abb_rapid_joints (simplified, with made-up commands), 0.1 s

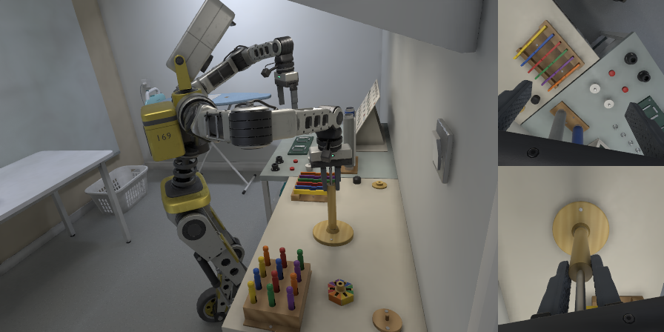R joints -37 102 28 115 -85 78 144, 360 -383 170, 0 0 -100, -92 39 0, 24. L joints 112 12 -88 88 111 -97 78, 403 -10 338, 0 0 -100, 0 100 0, 110. Torso joints 437. Base. Camera -61 -1116 628, 22 89 -40, 94 -30 -13
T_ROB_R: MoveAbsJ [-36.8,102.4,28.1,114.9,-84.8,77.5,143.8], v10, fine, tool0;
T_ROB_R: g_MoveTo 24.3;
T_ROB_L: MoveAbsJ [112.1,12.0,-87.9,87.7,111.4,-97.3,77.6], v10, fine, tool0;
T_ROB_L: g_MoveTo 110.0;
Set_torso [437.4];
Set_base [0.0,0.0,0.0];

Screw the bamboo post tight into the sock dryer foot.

T_ROB_R: MoveAbsJ [-36.1,102.6,27.3,114.9,-84.6,77.2,157.1], v40, fine, tool0;
T_ROB_R: g_MoveTo 0.0;
